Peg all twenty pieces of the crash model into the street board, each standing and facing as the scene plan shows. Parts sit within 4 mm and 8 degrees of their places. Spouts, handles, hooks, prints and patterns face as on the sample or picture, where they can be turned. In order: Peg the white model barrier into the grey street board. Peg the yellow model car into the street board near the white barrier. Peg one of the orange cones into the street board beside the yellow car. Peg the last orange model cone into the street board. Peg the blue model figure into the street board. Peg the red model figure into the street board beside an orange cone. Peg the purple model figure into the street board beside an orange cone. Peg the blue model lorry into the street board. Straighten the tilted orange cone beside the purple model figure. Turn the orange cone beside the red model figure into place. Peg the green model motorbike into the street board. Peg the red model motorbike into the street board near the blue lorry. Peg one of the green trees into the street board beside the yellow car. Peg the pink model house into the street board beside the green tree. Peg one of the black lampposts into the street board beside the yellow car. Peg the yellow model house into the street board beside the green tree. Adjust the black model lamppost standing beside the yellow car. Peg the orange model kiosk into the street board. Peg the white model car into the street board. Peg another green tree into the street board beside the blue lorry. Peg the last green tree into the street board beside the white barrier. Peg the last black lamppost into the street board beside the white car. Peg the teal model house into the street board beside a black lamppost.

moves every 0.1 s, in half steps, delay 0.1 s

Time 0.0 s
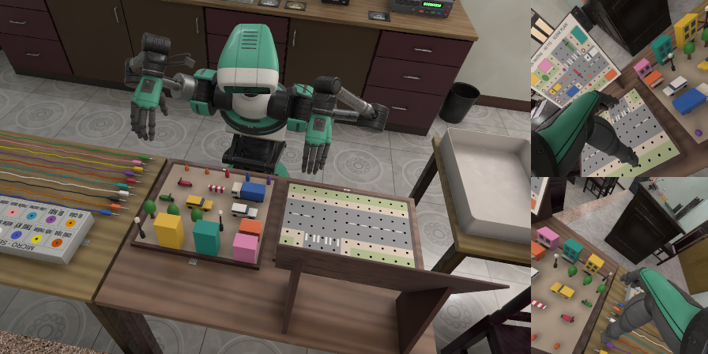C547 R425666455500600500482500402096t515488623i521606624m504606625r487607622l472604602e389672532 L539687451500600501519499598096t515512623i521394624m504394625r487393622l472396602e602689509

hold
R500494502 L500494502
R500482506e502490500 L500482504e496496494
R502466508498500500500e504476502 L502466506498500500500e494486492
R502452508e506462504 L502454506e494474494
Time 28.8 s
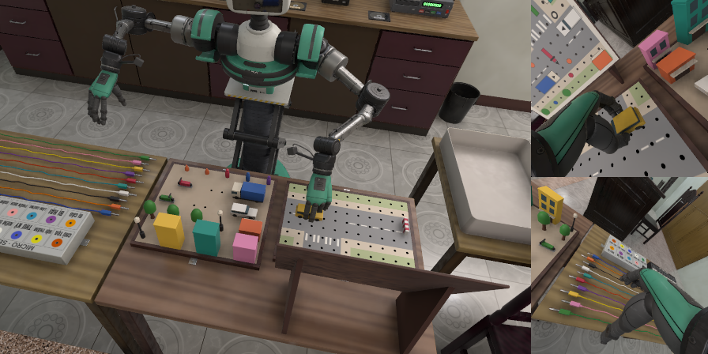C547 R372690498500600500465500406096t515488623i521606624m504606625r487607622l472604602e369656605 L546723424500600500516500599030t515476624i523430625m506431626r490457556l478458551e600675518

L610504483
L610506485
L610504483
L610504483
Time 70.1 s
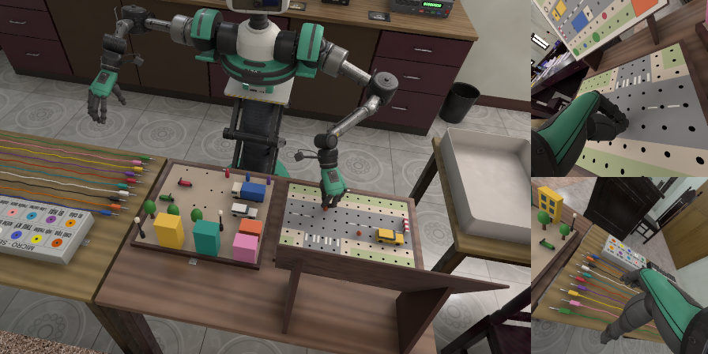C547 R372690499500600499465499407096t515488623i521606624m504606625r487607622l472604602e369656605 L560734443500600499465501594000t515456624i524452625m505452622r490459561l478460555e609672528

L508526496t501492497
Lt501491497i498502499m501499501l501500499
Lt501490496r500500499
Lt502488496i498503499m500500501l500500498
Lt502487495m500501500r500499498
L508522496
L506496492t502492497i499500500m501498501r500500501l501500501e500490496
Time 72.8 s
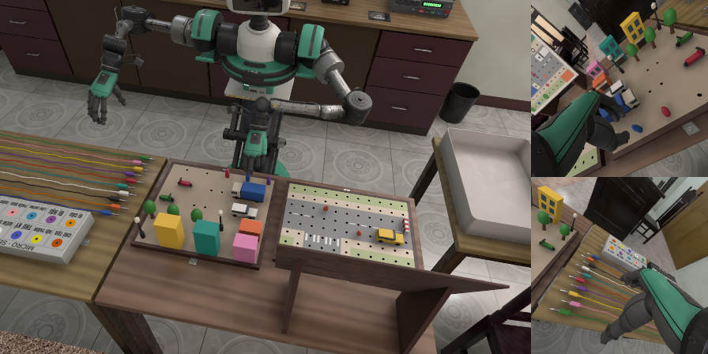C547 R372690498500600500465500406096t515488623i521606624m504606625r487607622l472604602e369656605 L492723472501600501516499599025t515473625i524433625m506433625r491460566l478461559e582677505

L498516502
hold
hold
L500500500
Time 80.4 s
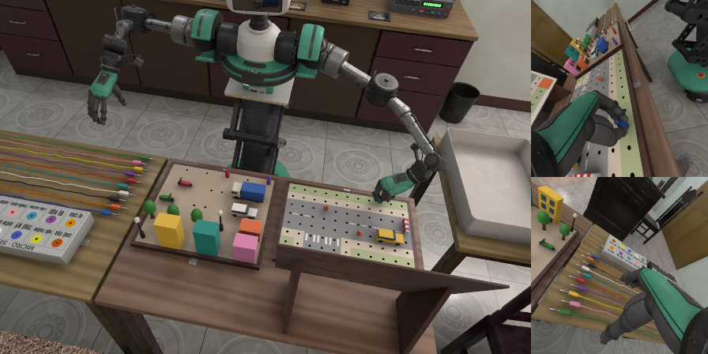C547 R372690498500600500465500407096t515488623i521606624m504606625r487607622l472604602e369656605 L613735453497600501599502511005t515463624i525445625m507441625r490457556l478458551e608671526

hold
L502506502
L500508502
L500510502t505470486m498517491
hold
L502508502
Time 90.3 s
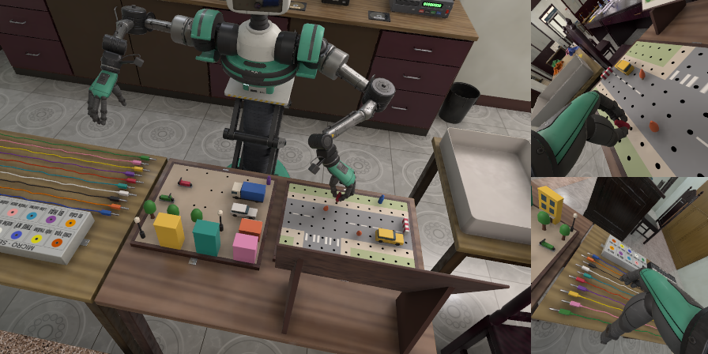C547 R372690498500600500465500406096t515488623i521606624m504606625r487607622l472604602e369656605 L572731450502600500409502542007t515465625i524444625m507442625r490457556l478458551e605674524

hold
L500502502
L500506502
L500508500
L500508500
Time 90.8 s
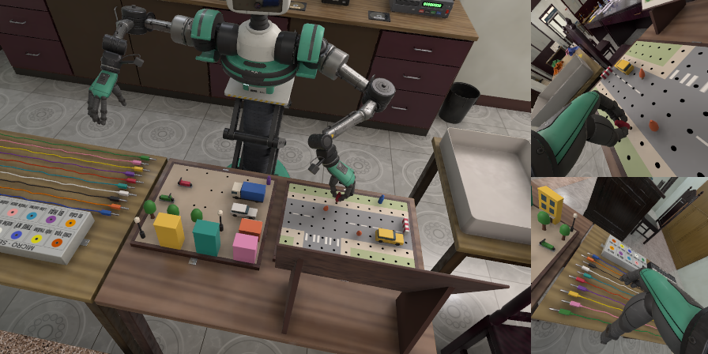C547 R372690498500600500465500406096t515488623i521606624m504606625r487607622l472604602e369656605 L572732450502600500409502542007t515465625i524444625m507442625r490457556l478458551e605674524

L498510500
L500512500
L500508500
hold
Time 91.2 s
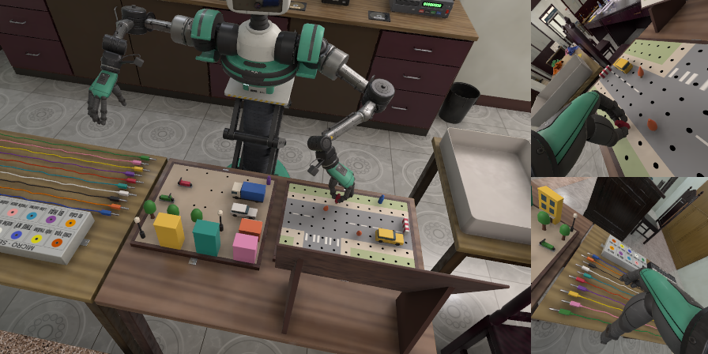C547 R372690498500600500465500406096t515488623i521606624m504606625r487607622l472604602e369656605 L572733450502600500409502542007t515465625i524444625m507442625r490457556l478458551e605675523

hold
hold
hold
L500508502502500498500t503475490i497511495m499513493
L500512500t505468485i496515494m498517491
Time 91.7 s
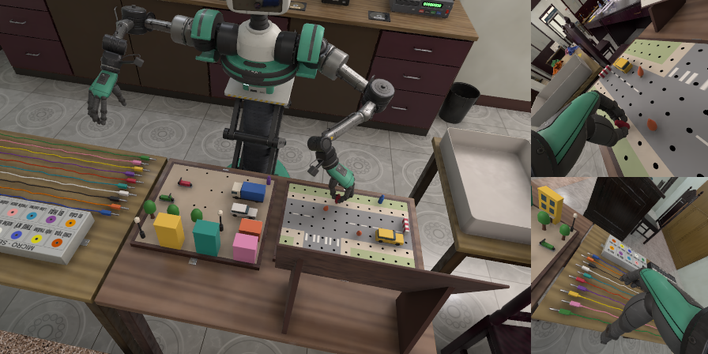C547 R372690498500600500465500406096t515488623i521606624m504606625r487607622l472604602e369656605 L572734450502600500409502542007t515465625i524444625m507442625r490457556l478458551e605675523

L500514500502500498500
L500514502t505468485i497515494m499517491
Lt504470486i498517493
Lt502471486i497519491
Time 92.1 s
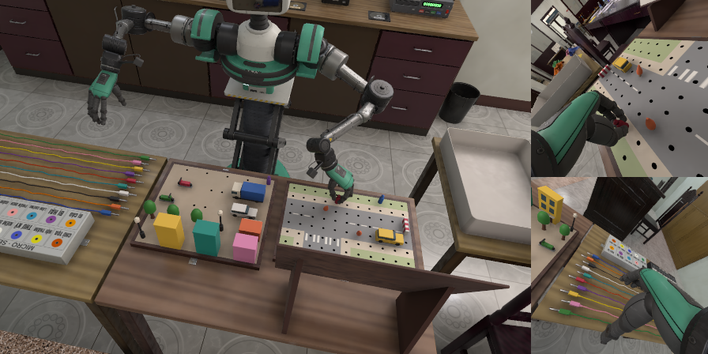C547 R372690498500600500465500407096t515488623i521606624m504606625r487607622l472604602e369656605 L571735450503600500409503542003t517462624i523442626m502447623r490457556l478458551e604676523

Lt500473487i495522490m503506496
Lt502474487i495517493m502502500
hold
hold
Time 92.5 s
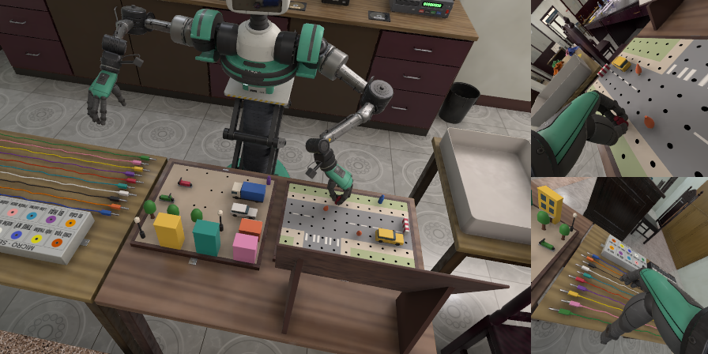C547 R372690498500600500464500407096t515488623i521606624m504606625r487607622l472604602e369656605 L571736450503600500409503542000t518459623i526442626m505454619r490457556l478458551e604676523

hold
L506508498
L506510498
L506512498
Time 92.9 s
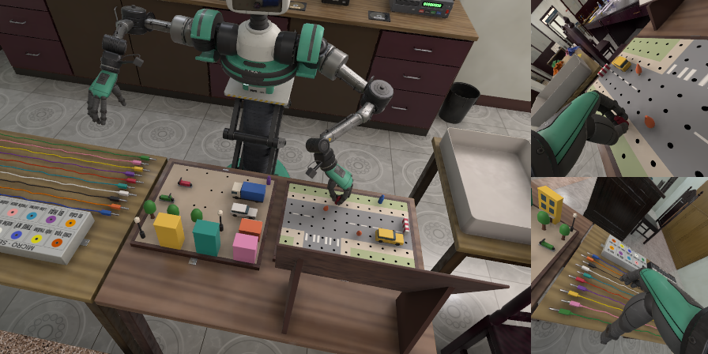C547 R372690498500600500465500407096t515488623i521606624m504606625r487607622l472604602e369656605 L571736450503600500409503542000t519458623i526441627m505454620r490457556l478458551e605676523

hold
L506512500
hold
hold
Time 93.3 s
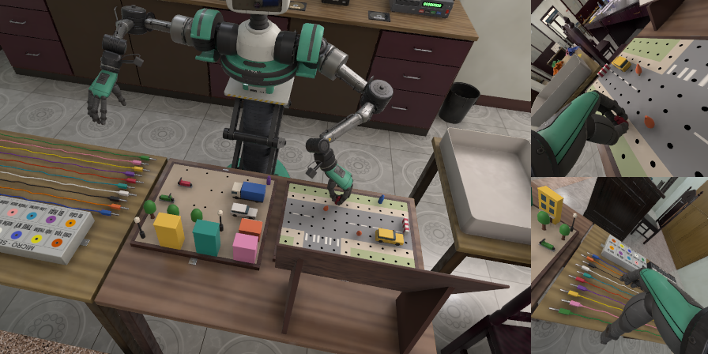C547 R372690498500600499465500406096t515488623i521606624m504606625r487607622l472604602e369656605 L571736450503600500409503542000t520458623i526440627m505455619r490457556l478458551e604676523

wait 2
L504508498t499486495i497510497
L504504498t500499500i500501500m500501500
Lt500501500i500499500m500499500
L504504498t500501500i500498500m500498500
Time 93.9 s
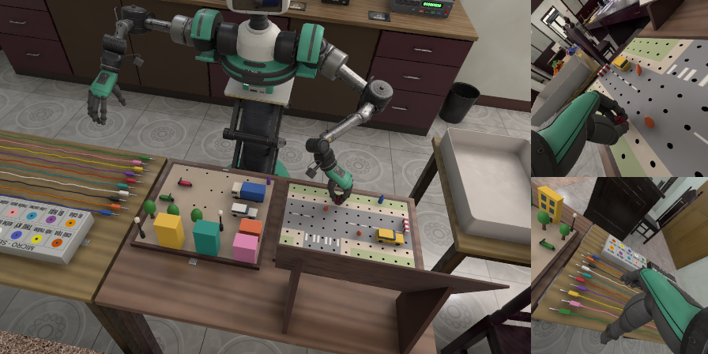C547 R372690498500600500465500406096t515488623i521606624m504606625r487607622l472604602e369656605 L571736450503600500409503542000t520459623i526440627m505455620r490457556l478458551e604676523

L504502498t499501499i499498499m500496500
L502498498t499501499i499498499m500495501
L502490498t497509500i499493499m500483505r500502504l500501501
L502478498t495512501i499494499m501478507l500502505
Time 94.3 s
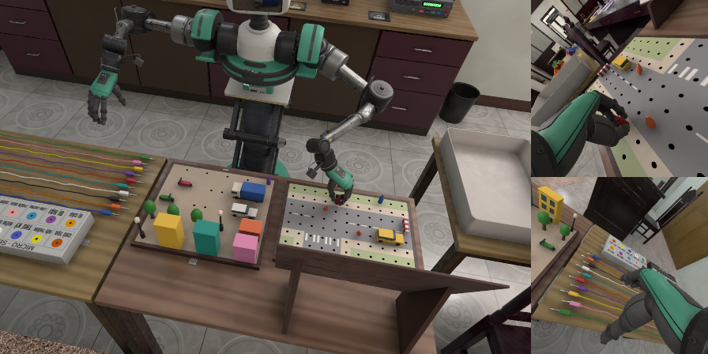C547 R372690498500600500465500406096t515488623i521606624m504606625r487607622l472604602e369656605 L571736451503600501409503542002t521462623i526437626m505454618r490457556l478458551e604676523

L500460498t495510501i498496499m501476507r500502507l500501504
L500448500t497504501i499500500m502483504l500501503
L500462500500500502500i499502500m501497501l500500502
L502484500502500506500m500505499r500500502
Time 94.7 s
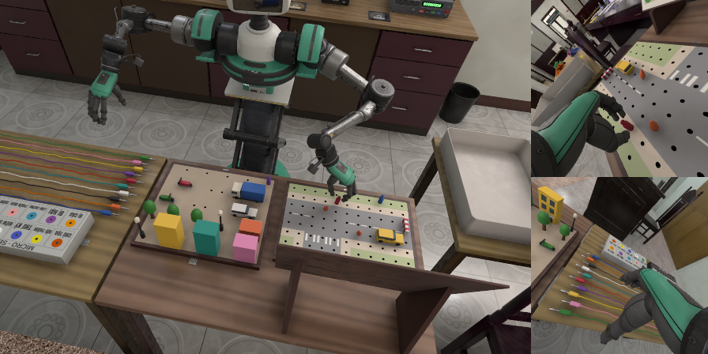C547 R372690498500600500465500406096t515488623i521606624m504606625r487607622l472604602e369656605 L572730450503600501409503542026t516473624i524432625m506431625r490459561l478460555e605674523

Lr500500502l501500502
Lr500500502
Lm500501500r500500502l500500502
Lt500495500i500505500m500504500l500501502
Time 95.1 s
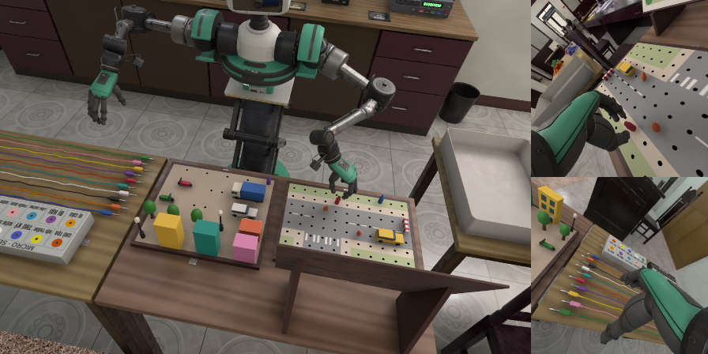C547 R372690498500600500465500406096t515488623i521606624m504606625r487607622l472604602e369656605 L572727450500600501409500542024t515473625i524433625m506434625r490459565l479460558e606674524

hold
Lt500495500i500505500m500504500
Lt500495500i500506500m500504500
Lt499495500i500505500m500504500
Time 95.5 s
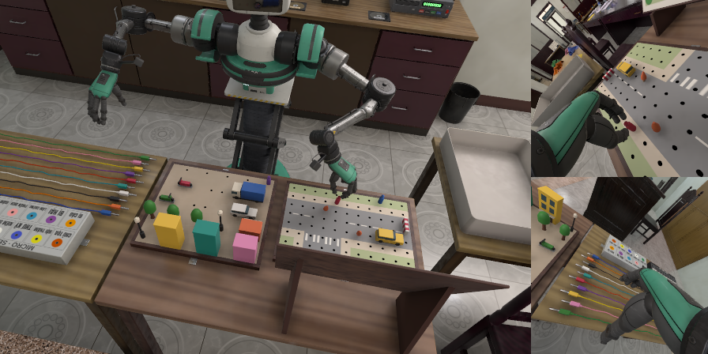C547 R372690498500600500465500406096t515488623i521606624m504606625r487607622l472604602e369656605 L572727450501600501409500542015t516468625i524439625m506438625r490459566l478461559e606674524

Lt499495500i500506500m500505500
Lt500495500i500506500m500505500
Lt500495500i500506500m500505500
Lt500495500i500505500m500505500
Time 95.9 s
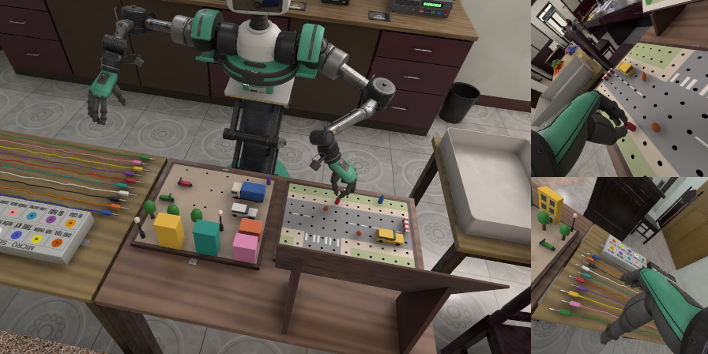C547 R372690498500600500465500406096t515488623i521606624m504606625r487607622l472604602e369656605 L572727450501600501409500542002t515462625i524446626m506443625r490459566l478461559e606674524

Lt500496499m500505500
Lt500497499i499503499m500501500
Lt501491497i499505498m500503498r500500499l501499499
Lt501485495i498507497m500505497r500500497l501500497
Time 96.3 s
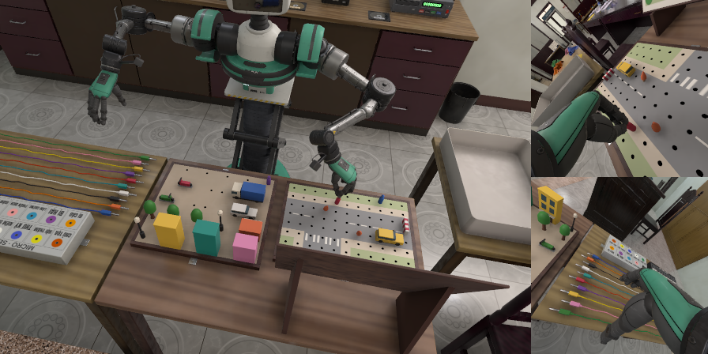C547 R372690498500600500465500406096t515488623i521606624m504606625r487607622l472604602e369656605 L572727450501600501409500542000t515459624i524449626m506447625r490459566l478461559e606674524

Lt501493498i499503499m500502499l501499497
Lt501497499i499502499m500501500r500500497
Lr500500497l500500498
L500504498l500500498
L502510496m500501499r500499498l500499498
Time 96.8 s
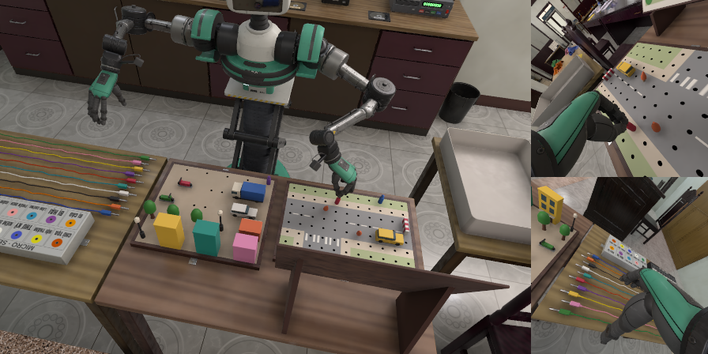C547 R372690498500600500465500406096t515488623i521606624m504606625r487607622l472604602e369656605 L572727450501600501409500542000t515457624i524449626m506448625r490459562l479460556e606674524

L502514496l500499499
L502516500
L500518504t500494498i499504499m500502499l500500501
L500524506t500493498
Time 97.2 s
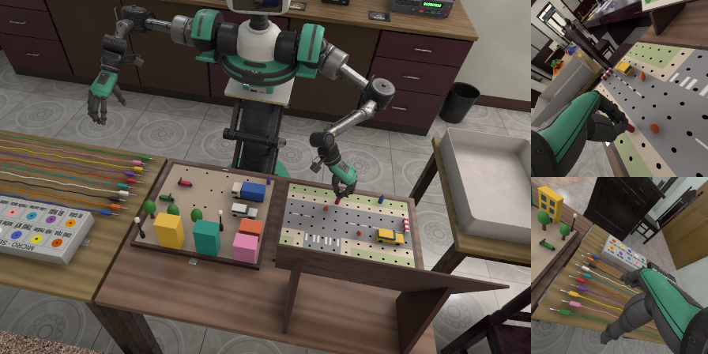C547 R372690498500600500465500406096t515488623i521606624m504606625r487607622l472604602e369656605 L572729449501600501409500542000t515457624i524450625m506448624r490459560l479460554e605674523

L502526506t500494498
L502530504
L504532504
hold
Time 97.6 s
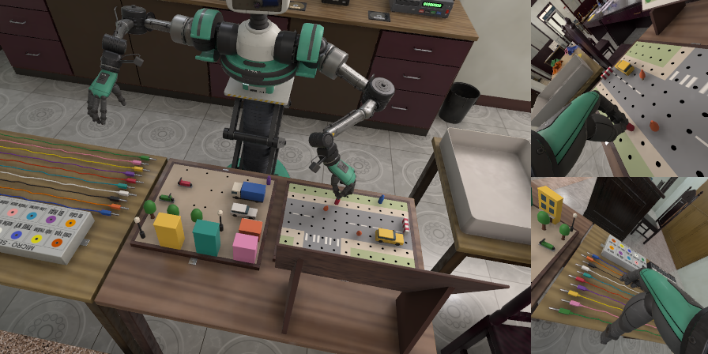C547 R372690499500600499465499407096t515488623i521606624m504606625r487607622l472604602e369656605 L572730450501600500409501542000t515456624i524451625m506448624r490459560l479460555e605675524

hold
hold
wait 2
L504500498t501495498i499502499m500501500r500500501
L502474496t501498500i500499500m500499501r500500502l500500502e500486494
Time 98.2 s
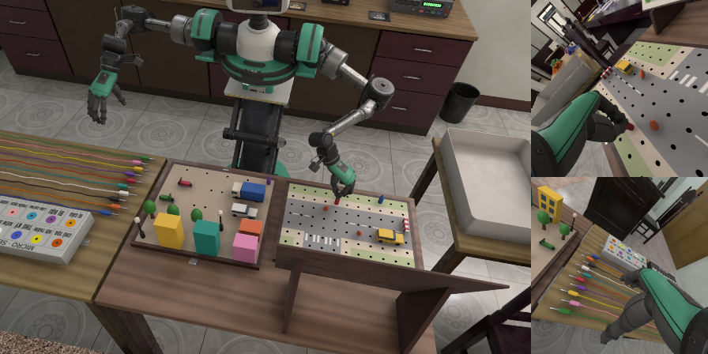C547 R372690499500600499465499406096t515488623i521606624m504606625r487607622l472604602e369656605 L571730451501600500409501542000t515457624i524451625m506449624r490459560l479460555e606675524

L498462496502502500500t500508501i501491501m500493501r500501505l501502503
L490460502500506500500t500516501i500485500m500486501l500501504
R498498504500500500500 L474464512500514500500t500516500i500490499m500486500
L462470516500522500500t500511500i499490499m500491500
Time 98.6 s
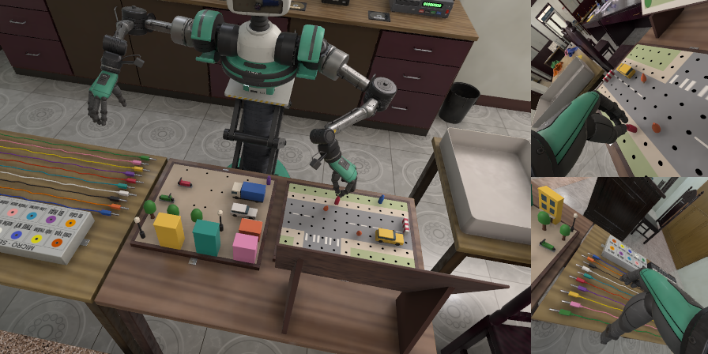C547 R373690497500600500465500406096t515488623i521606624m504606625r487607622l472604602e369656604 L571724450501600501410500543005t515462625i524443626m506442625r491459565l479461558e606672523

L452476515500530500500
L444482515500534500500
L440486519500538500500
L438490521500538502500
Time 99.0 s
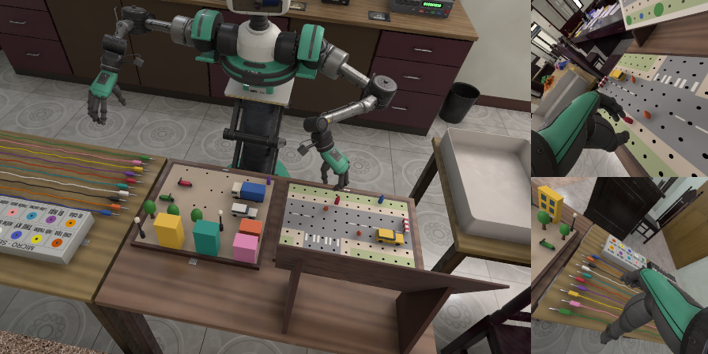C547 R372690498500600500465500407096t515488623i521606624m504606625r487607622l472604602e369656604 L563719453501600501418500557024t515473624i524434625m506433625r490460566l478461559e606671523

L440492521500538502500
L440496519500538500500
L440498519500538500500
L438498519502538500500e494498492
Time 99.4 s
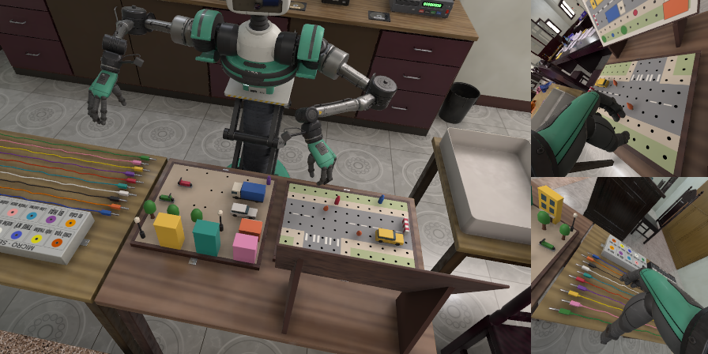C547 R372690498500600500465500406096t515488623i521606624m504606625r487607622l472604602e369656604 L551717457501600501436500577025t515474624i523433625m506433625r490460566l478461559e606672523

L438498519502538502500e494496492
L440498519500536502500
R500500500 L440502519500536502500
L440502519500538500500
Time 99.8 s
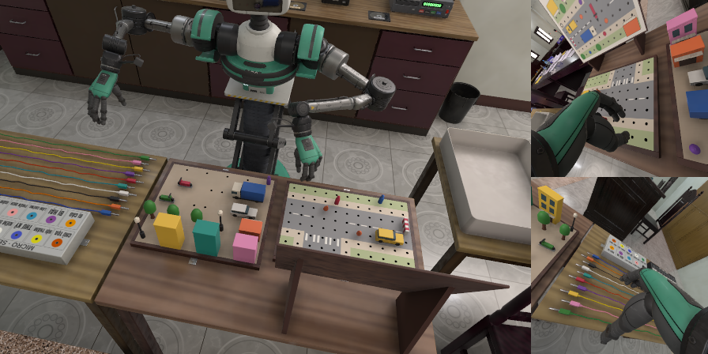C547 R372690498500600500465500406096t515488623i521606624m504606625r487607622l472604602e369656604 L536717461500600501462499593025t515474624i523433625m506433625r490460566l478461559e604672521

L440504519500538500500
L440506519500538500500
L438510519500538502500
L440514519500536502500
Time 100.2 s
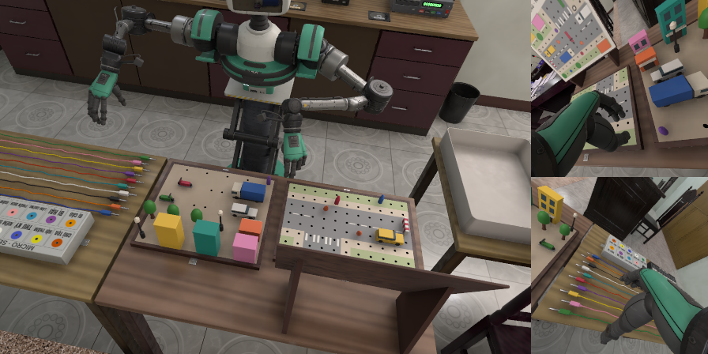C547 R372690498500600500465500406096t515488623i521606624m504606625r487607622l472604602e369656604 L526718465501600501485499599025t515474624i523433625m506433625r490460566l478461559e602674519

L448518517500532502500
L456524515500528500500
L470528510500520500500e492506494
L482530506500510500500
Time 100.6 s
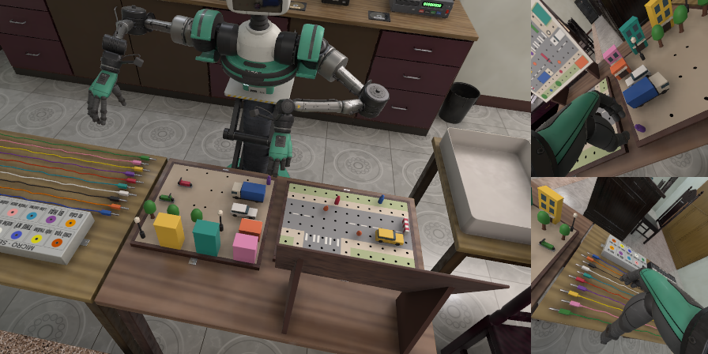C547 R372690498500600500465500406096t515488623i521606624m504606625r487607622l472604602e369656604 L513721469500600501512499599025t515474624i523433625m506433625r490460566l478461559e599676516

L492524502500504502500
L498516502
L502506500
hold
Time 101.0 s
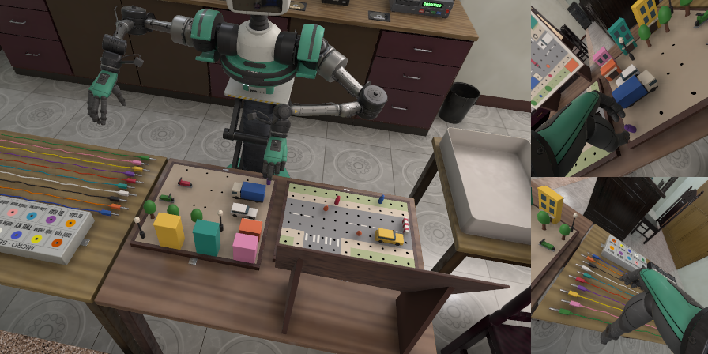C547 R372690498500600500465500406096t515488623i521606624m504606625r487607622l472604602e369656604 L510727470500600501517499599025t515474624i523433625m506433625r490460566l478461559e598677516

L500500500
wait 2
L500504500
L500512500
L500528500500500498500
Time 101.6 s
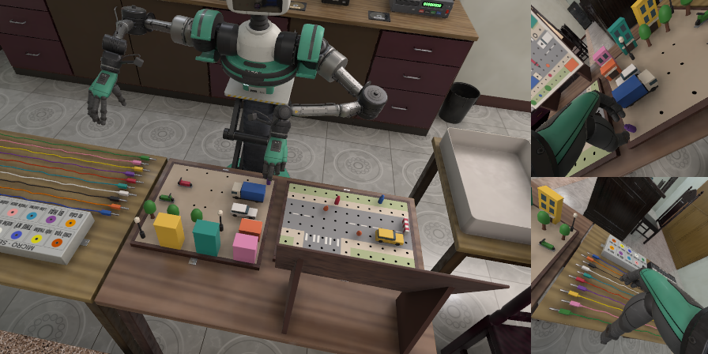C547 R372690498500600500465500406096t515488623i521606624m504606625r487607622l472604602e369656604 L511727470500600501517499599025t515474624i523433625m506433625r490460566l478461559e598678516

L500538500t500496500i500502500m500502500
L500538500t500494500i500504500m500504500
L500528500t500494500m500505500
L500516500t500495500i500504500m500505500
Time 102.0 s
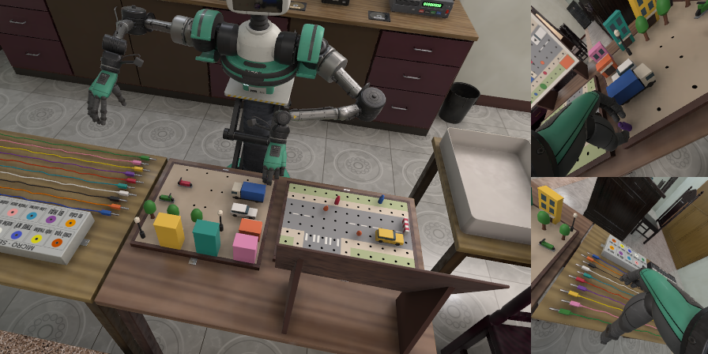C547 R372690498500600500465500406096t515488623i521606624m504606625r487607622l472604602e369656604 L511734470501600501517499599021t515471625i523435625m506435625r490460566l478461559e597680517

Lt500495500i500504500m500505500
Lt500495500i500504500m500505500
Lt500500499i500504500m500505500
Lt500501499i500504500m500500499
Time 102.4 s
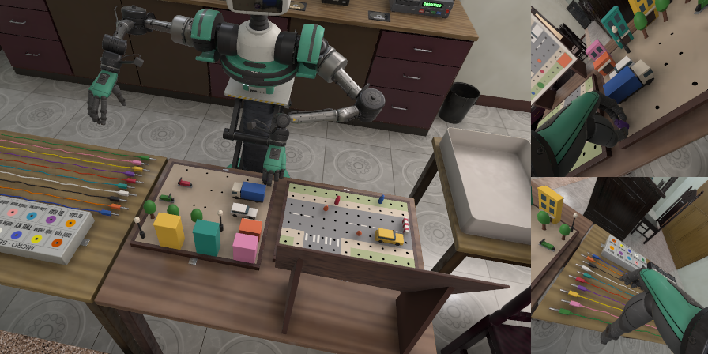C547 R372690498500600500465500406096t515488623i521606624m504606625r487607622l472604602e369656604 L510736470501600501517499599011t515466625i523440625m506440625r490460566l478461559e597681517

Li500504500m500499499
Lt500499500i500505500
Lt500497500i500501500m500502500
L500494502t501492498i499502499m500504499r500500499l501500499
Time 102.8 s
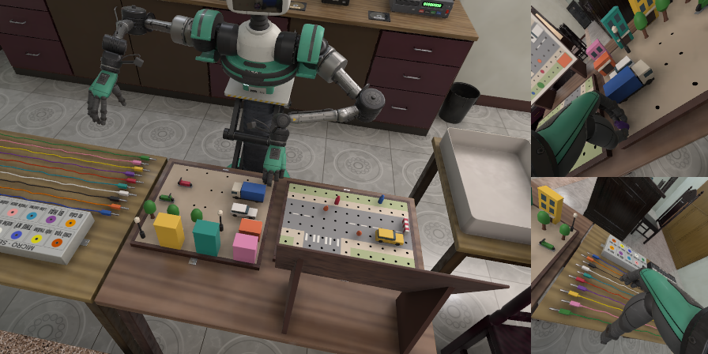C547 R372690498500600500465500406096t515488623i521606624m504606625r487607622l472604602e369656604 L511736470501600501517499599011t515468624i524444626m507440625r490460566l478461559e597681517

L500488500r500500497l501500497
L500476500t501492498
L502466498t501492497i499504498m499504498r500500497
L514458488t501491497i499505498m499505498r499500497l500500498
